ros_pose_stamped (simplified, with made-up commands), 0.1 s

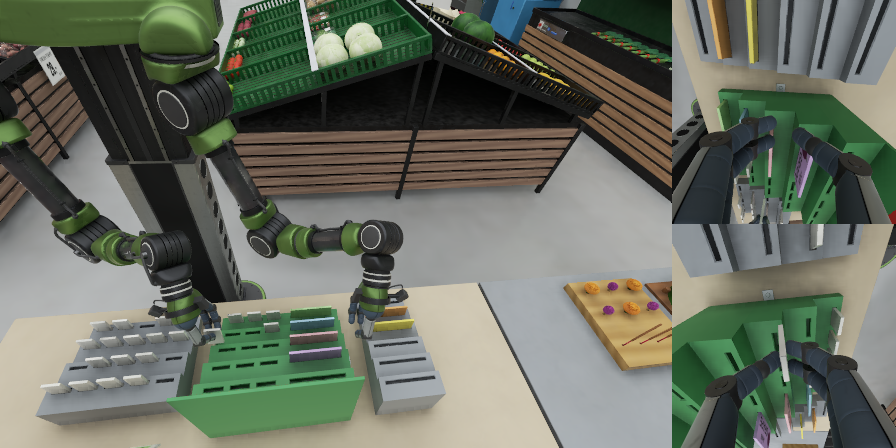R 406 217 992, 6 26 -96, -100 0 -7, 2, tips 0 -10 145, 12 9 147, -12 9 147. L 430 566 1023, 9 -18 -98, 100 1 9, 17, tips 0 18 145, 12 -17 147, -12 -17 146. Base. Camera 763 442 1730, -68 11 -72, 10 99 5
right_pose: {position: {x: 0.4057, y: 0.2167, z: 0.9915}, orientation: {x: -0.703, y: 0.699, z: 0.068, w: 0.115}}
right_gripper: {position: 0.0016}
right_thumb: {thumb_x: 0.0000, thumb_y: -0.0096, thumb_z: 0.1445}
right_index: {index_x: 0.0115, index_y: 0.0088, index_z: 0.1468}
right_middle: {middle_x: -0.0115, middle_y: 0.0095, middle_z: 0.1467}
left_pose: {position: {x: 0.4302, y: 0.5658, z: 1.0231}, orientation: {x: 0.701, y: 0.706, z: -0.033, w: 0.097}}
left_gripper: {position: 0.0172}
left_thumb: {thumb_x: 0.0000, thumb_y: 0.0177, thumb_z: 0.1453}
left_index: {index_x: 0.0115, index_y: -0.0165, index_z: 0.1467}
left_middle: {middle_x: -0.0115, middle_y: -0.0167, middle_z: 0.1462}
base: {forward: 0.0000, left: 0.0000, turn_left: 0.000}

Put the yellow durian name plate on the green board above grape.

right_pose: {position: {x: 0.3789, y: 0.2633, z: 0.9758}, orientation: {x: -0.706, y: 0.696, z: 0.085, w: 0.099}}
right_gripper: {position: 0.0000}
right_thumb: {thumb_x: 0.0000, thumb_y: -0.0036, thumb_z: 0.1425}
right_index: {index_x: 0.0115, index_y: 0.0026, index_z: 0.1444}
right_middle: {middle_x: -0.0115, middle_y: 0.0031, middle_z: 0.1441}
left_pose: {position: {x: 0.4050, y: 0.6270, z: 0.9979}, orientation: {x: 0.696, y: 0.708, z: -0.010, w: 0.115}}
left_gripper: {position: 0.0176}
left_thumb: {thumb_x: 0.0000, thumb_y: 0.0178, thumb_z: 0.1453}
left_index: {index_x: 0.0115, index_y: -0.0171, index_z: 0.1467}
left_middle: {middle_x: -0.0115, middle_y: -0.0168, middle_z: 0.1462}
base: {forward: 0.0000, left: -0.0001, turn_left: 0.000}
